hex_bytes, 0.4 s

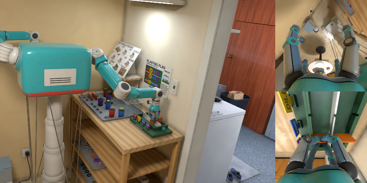R 213 783 1691, 1 100 -2, 98 -1 -20, 2, tips 0 -7 122, 8 0 122, 0 8 122, -8 0 122. L -745 507 1879, 0 100 0, 85 0 53, 126, tips 0 73 123, 73 0 123, 0 -73 123, -73 0 123. Base. Camera 872, 4 32 95, 99 -12 0

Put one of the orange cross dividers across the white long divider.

80180087D800800800FFF80080080080D80080D8008007F37F380080D800800800800800800000800800800800800800800800800800800800800800800
